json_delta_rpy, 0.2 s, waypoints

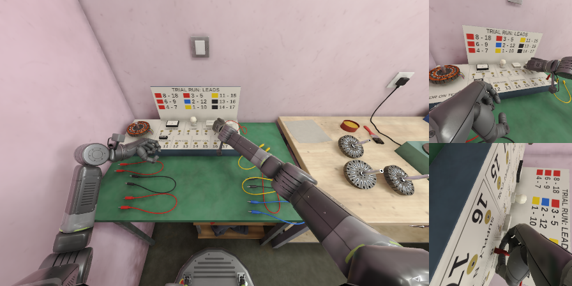R 721 -59 921, 68 -47 -56, 57 82 0, 2, tips 13 35 105, 18 58 109, 7 45 63, -10 43 56, -22 42 51. L 463 231 991, 2 -67 -74, -100 -3 0, 11, tips 18 -28 106, 18 -66 108, 6 -43 74, -10 -40 66, -21 -39 60. Base. Head 0 45. Camera 75 1 1457, 70 0 -71, 0 -100 0

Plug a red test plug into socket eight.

{"right": {"position": {"x": 1.3, "y": 0.2, "z": 1.8}, "rotation": {"roll": -0.1, "pitch": -0.2, "yaw": 0.0}, "grip": 0.07, "thumb": {"thumb_x": -0.5, "thumb_y": -4.5, "thumb_z": 0.6}, "index": {"index_x": -0.5, "index_y": 3.9, "index_z": -0.5}, "middle": {"middle_x": 0.0, "middle_y": 0.0, "middle_z": 0.8}, "ring": {"ring_x": -0.1, "ring_y": 0.2, "ring_z": -0.1}, "little": {"little_x": 0.4, "little_y": 0.0, "little_z": -0.1}}, "left": {"position": {"x": 0.2, "y": 0.1, "z": -0.4}, "thumb": {"thumb_x": 0.0, "thumb_y": 0.2, "thumb_z": 0.1}, "index": {"index_x": 0.0, "index_y": -0.1, "index_z": 0.1}, "middle": {"middle_x": -0.1, "middle_y": -0.4, "middle_z": 0.4}, "ring": {"ring_x": 0.0, "ring_y": 0.1, "ring_z": -0.1}, "little": {"little_x": -0.3, "little_y": 0.0, "little_z": 0.4}}, "base": {"forward": 0.1, "left": 0.0, "turn_left": 0.0}, "head": {"pan": -0.1, "tilt": 0.0}}
